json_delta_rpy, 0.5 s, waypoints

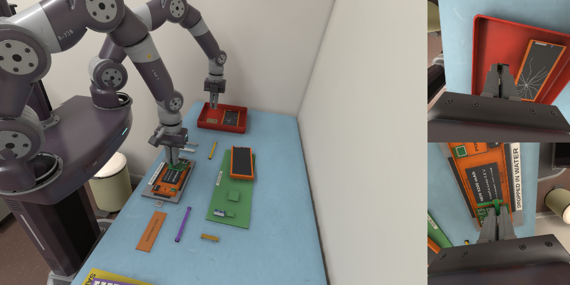R 310 69 42, 1 1 -100, -100 7 -1, 9. L 392 485 65, 0 1 -100, 100 -2 0, 9. Base. Camera 494 -506 540, -7 82 -57, 99 13 7

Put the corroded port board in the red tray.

{"right": {"position": {"x": -0.3, "y": 0.3, "z": -17.2}, "rotation": {"roll": -0.6, "pitch": 0.0, "yaw": 0.0}, "grip": 0.00}, "left": {"position": {"x": 0.0, "y": -1.2, "z": -42.6}, "rotation": {"roll": -0.2, "pitch": 0.2, "yaw": -0.4}, "grip": 0.00}, "base": {"forward": -0.2, "left": -0.2, "turn_left": 0.0}}
